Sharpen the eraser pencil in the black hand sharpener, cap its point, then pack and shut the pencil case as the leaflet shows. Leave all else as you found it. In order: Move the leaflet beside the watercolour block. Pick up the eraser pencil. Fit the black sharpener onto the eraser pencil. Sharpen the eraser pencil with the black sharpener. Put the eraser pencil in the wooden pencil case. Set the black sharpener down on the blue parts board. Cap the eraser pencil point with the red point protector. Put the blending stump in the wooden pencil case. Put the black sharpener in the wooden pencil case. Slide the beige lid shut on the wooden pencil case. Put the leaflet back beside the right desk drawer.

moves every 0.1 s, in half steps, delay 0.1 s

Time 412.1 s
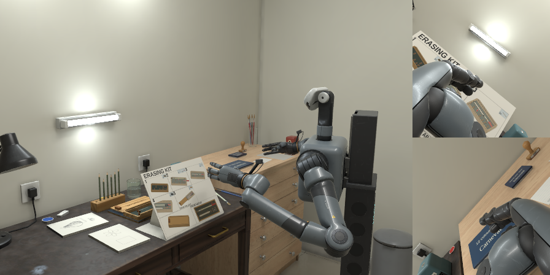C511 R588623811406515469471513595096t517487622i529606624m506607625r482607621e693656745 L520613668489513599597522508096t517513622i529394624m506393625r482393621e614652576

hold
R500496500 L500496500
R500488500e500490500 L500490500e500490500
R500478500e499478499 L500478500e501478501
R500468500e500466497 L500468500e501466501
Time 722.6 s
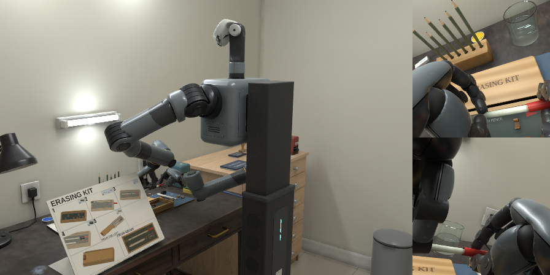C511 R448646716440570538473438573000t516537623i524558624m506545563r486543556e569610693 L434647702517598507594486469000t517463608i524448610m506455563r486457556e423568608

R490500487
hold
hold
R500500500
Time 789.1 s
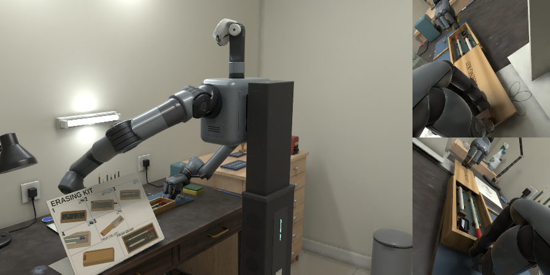C511 R456667722472594480424465445000t514538623i524548624m506544569r487541561e554576759 L394660635504600505443506418010t517465623i525440625m506439624r486457556e433562574

hold
hold
L503500503t505465482i498519492
L506500508
L509500511
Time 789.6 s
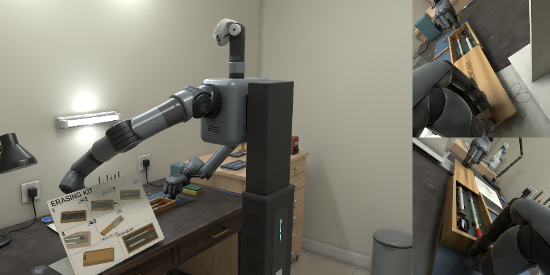C511 R456667722472594480424465445000t514538623i524548624m506544569r487541561e554576759 L395660635504600504444506417010t516465623i525440625m506439624r486457556e433561574

L514500516
Rt501503499 L518500520
L520500526
L522500530502498499500
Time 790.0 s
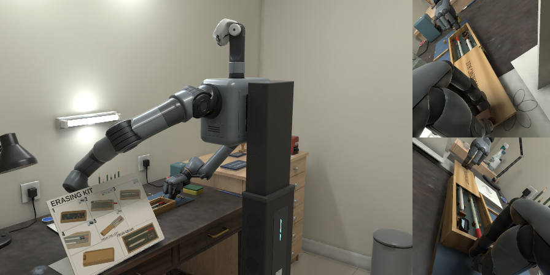C511 R456667722472594480424465445000t514538623i524548624m506544569r487541561e554576759 L397660639504600504444506417009t516465623i525440625m506439624r486457556e433561574

L524500535
L529500540
Ri500503500 L531500545
Ri500503500 L533500549
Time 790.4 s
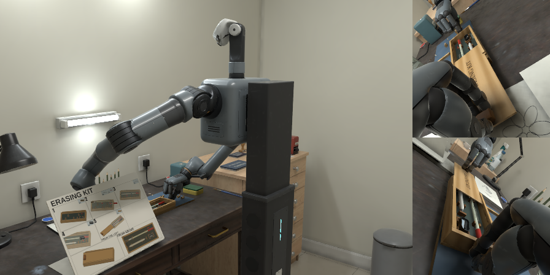C511 R456667722472594480424465445000t514538622i524548624m506544569r487541561e554576759 L403660646504600505445506417009t516465623i525440625m506439624r486457556e433562574

Ri500503500 L535498550
Ri500503500 L535498550
Ri500503500 L536498552
Ri500503500 L535500550
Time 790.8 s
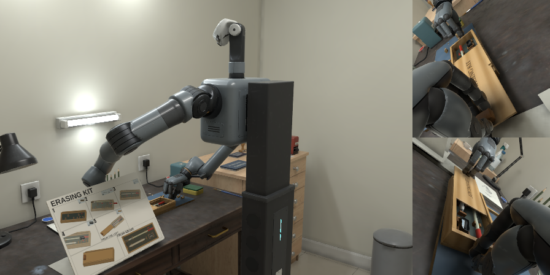C511 R456667723472594480424465445000t514538622i524548624m506544569r487541561e554576759 L410660657504600505445506417009t516465623i525440625m506439624r486457556e433564576

Ri500503500 L533500549
Ri500503500 L530498543
Ri500503500 L527498536
Ri500503500 L522500530
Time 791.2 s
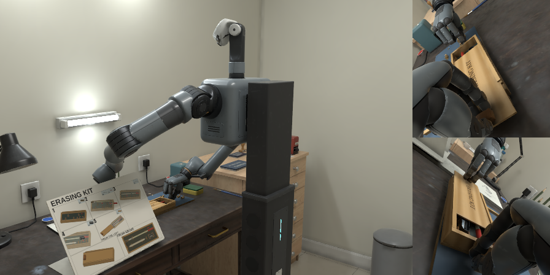C511 R456667723472594480424465445000t514538622i524548624m506544569r487541561e554576759 L417660668504600505445506417009t516465623i525440625m506439624r486457556e432567579

Ri500503500 L514500522
Ri500503500 L510498513
Ri500503500
Ri500503500
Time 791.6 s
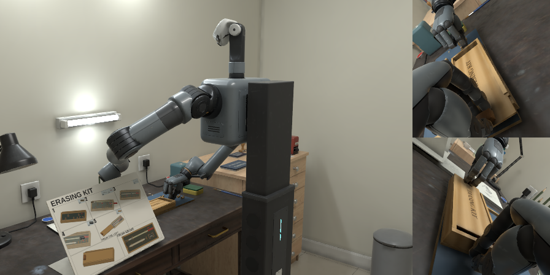C511 R456667723472594480424465445000t514538622i524548624m506544569r487541561e554576759 L421660673504600505445506417010t516465623i525440625m506439624r486457556e432569581

Ri500503500 L500500500
Ri500503500
Ri500503500
Ri500503500 L504498505
Ri500503500 L506498508
Ri500503500 L509500509
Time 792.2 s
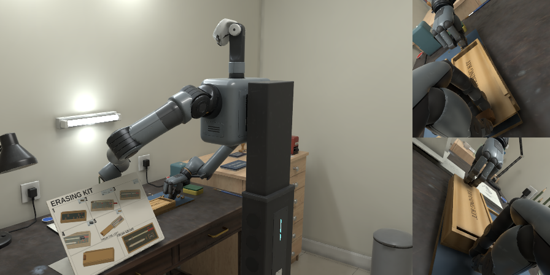C511 R456667723472594480424465445000t514538622i524548624m506544569r487541561e554576759 L421660673504600505445506417010t516465623i525440625m506439624r486457556e432569582

Ri500503500 L507500510
Ri500503500 L507498510
Ri500503500 L507498510
Ri500503500 L507498510
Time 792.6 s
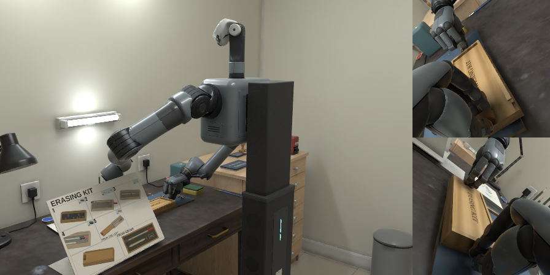C511 R456667723472594480424465445000t514538622i524548624m506544569r487541561e554576759 L423660675504600505445506417010t516465623i525440625m506439624r486457556e432570583

Ri500504500 L507498510
Ri500504501 L509498511
R500500500t501503499 L500498500
Ri501506501
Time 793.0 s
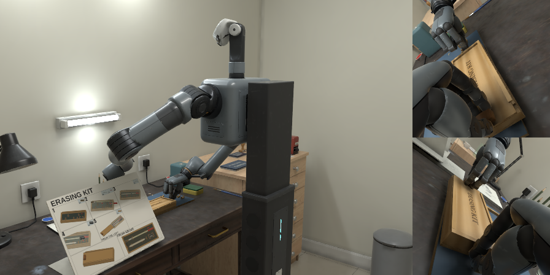C511 R457667723472594480424466445000t514537623i523545623m506544569r487541561e555576760 L424661677504600505445506417010t516466623i525440625m506439624r486457556e432570583

Rt501503499
Ri500505501
Ri500505501
Ri500505501
Ri500505501 L500500500t504472488i499514495m500514494
Ri500505501 Lt501490497i500505498m500505498
Ri500505501 Lt500501500i500499500m500499500
Ri500504500 Lt500501500i500499500
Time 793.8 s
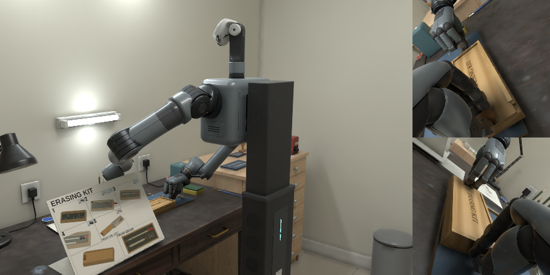C511 R457667723472594480424465445000t514537622i523547624m506544569r487541561e555576760 L424661676504600505445506417011t516466623i525440625m506439625r486457556e432570583

Ri500504500 Lt500501500i500498500m500498500
Lt500501500i500498500m500498500
Lt501505500i501495500m500495500r500501502
Lt501508500i501494500m500494500r500501505
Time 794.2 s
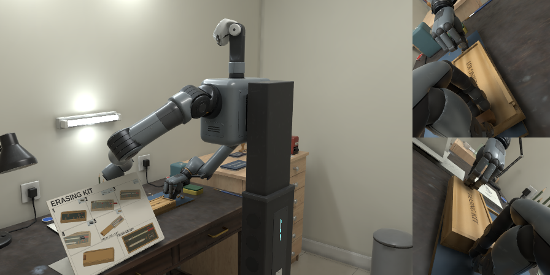C511 R456667723472594480424465445000t514537622i523547624m506544569r487541561e555576760 L424660676504600505445507417016t515469623i525437625m506437625r486457556e432570583

Lt501506500r500501505
Lt501502500r500501505
Li500499500r500501505
Lr500501505
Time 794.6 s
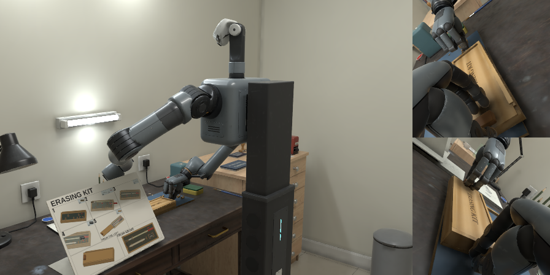C511 R456667723472594480424465445000t514537622i523547624m506544569r487541561e554576760 L424660676504600505445507417028t517476623i525432625m506431625r487459562e432570583

hold
hold
R504494505 L502492499t500501500i500499500m500499500
R509490509i500504500 L502484499
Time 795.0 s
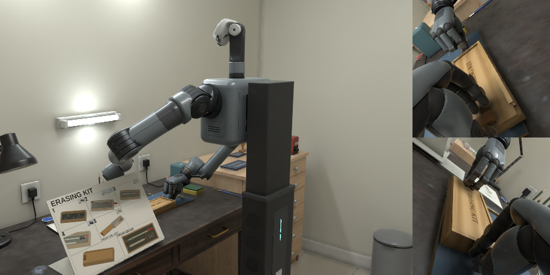C511 R456667723472594480424465445000t514537622i524547624m506544569r487541561e554576760 L424660676504600505445507417028t517476623i526431625m506431625r487460566e432570583

R511484515t501498500i501509502m500500501r500500501 L500478500
R514478518t500488501i502521504m500500504r500500503 L500474500t500503500i500497500m500498500
R520470524t500483501i502523502m500500505r500500505 L500470500t500505500i501495500m500495500
R522462530i502522501m500500504 L500466500
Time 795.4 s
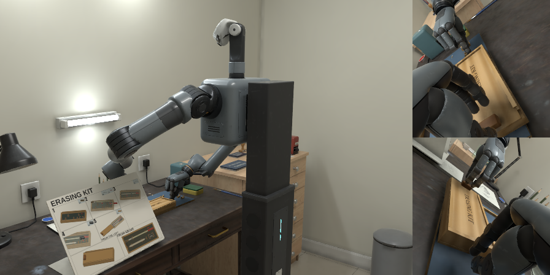C511 R459663726472594480424465445000t515534623i524554626m506544571r487541563e557573762 L424656676504600505445506417031t517477623i526430625m506429625r487460567e431568581

R523460531t501493500i501512499 L500462500
R524462529t501498500i500502498 L500464500
R520468524t501500500 L500470500
R514476518t501501500i500497499 L501478502
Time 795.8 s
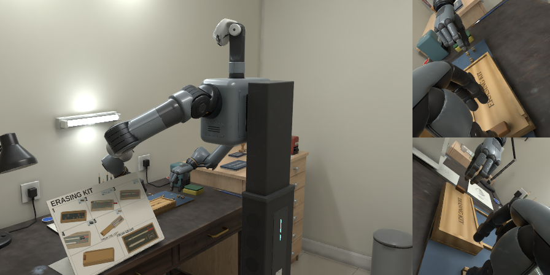C511 R464655732472594480424465445021t515521623i526574626m506544575r487541566e563565766 L424648676504600505445506417039t517481623i526425625m506425625r487460567e430563579

R507488510
Rt501501500i500499500
L500500500
R499500498
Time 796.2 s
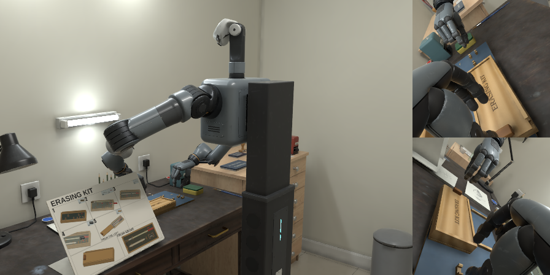C511 R466652735472594480424465445019t516522623i526571625m506544575r487541566e564561767 L424645676504600505445506417039t517481623i526425625m506425625r487460567e430562579

Rt501502501i500499500
hold
R500496500t500501500 L500496500
R500488500e500486500 L500488500e498484501
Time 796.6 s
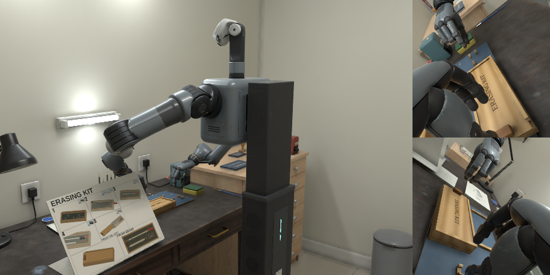C511 R466652735472594480424465445016t517523624i526570625m506544575r487541566e564561767 L424645676504600505445507417040t517481623i526425625m506425625r487460567e430562579

R500474500e500472500 L500474500e498470501
R500462500e500462500 L500462500e498462501
R502452499e501454502 L502452499e499456498
R502448499e503452503 L502448499e499454498
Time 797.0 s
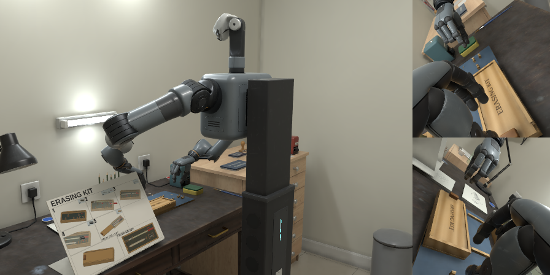C511 R466645735472594480424465445016t517523623i526570625m506544575r487541566e564556767 L424639676504600505445507417040t517481623i526425625m506425625r487460567e430556579

R501456502e501456502 L499456498e499458498
R500464500e500462500 L499464498e500464500
R500464500e500464500 L500464500e501464502
R500462500e500462500 L500462500e501462502
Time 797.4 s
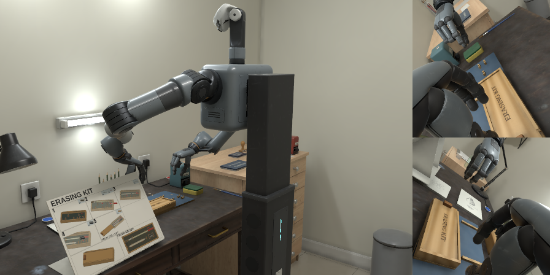C511 R466635735472594480424465445016t517523623i526570625m506544575r487541566e565546768 L424629676504600505444507417040t517481623i526425625m506425625r487460567e430547578

R500460500e500460500 L500460500e499460503
R500462500e500462500 L500462500e501460502
R500460500e500460500 L500460500e500460500
R500460500e500460500 L500460500e500462500
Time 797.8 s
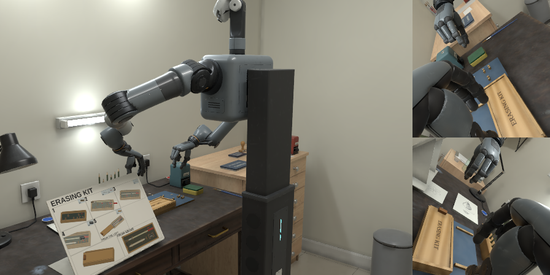C511 R466627735472594480424465445016t517523623i526570625m506544575r487541566e565538768 L424620676504600505445506417040t517481623i526425625m506425625r487460567e430538578

R500462500e500462500 L500462500e500462500
R500464500e500462500 L500464500e501462502
R500470500e498466496 L500470500e502466504
R500480500e498478496 L500480500e502476504
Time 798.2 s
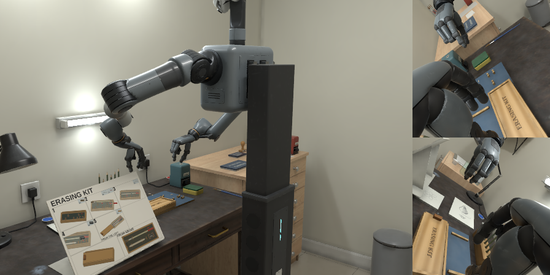C511 R466618735472594480424465445016t517523623i526570625m506544575r487541566e565529768 L424612676504600505445507417040t517481623i526425625m506425625r487460567e430530578

hold
hold
hold
R500498500
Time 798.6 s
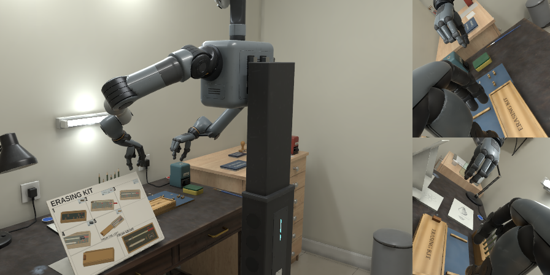C511 R466617735472594480424465445016t517523623i526570625m506544575r487541566e564527767 L424611676504600505445507417040t517481623i526425625m506425625r487460567e430527579

hold
R503498503 L499498492498496501500
R509494509500502500500 L492496473491486500500
R515490515500504500500 L483492453486474498500
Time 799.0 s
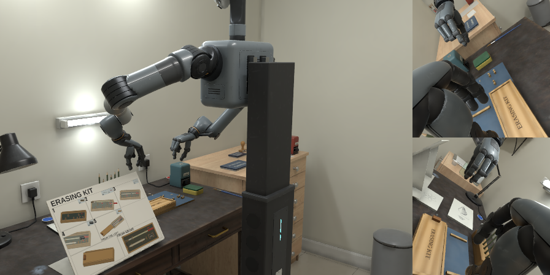C511 R466617735472594480424465445016t517523623i526570625m506544575r487541566e565526767 L423610675504600504447505415040t517481623i526425625m506425625r487460567e430526578

R521486522500506500500 L475490434479462498500
R524484524500508500500 L473488424477456497500
R525484526501508502500 L471488421477454497500
R524484529501508502500 L470488419476454495500
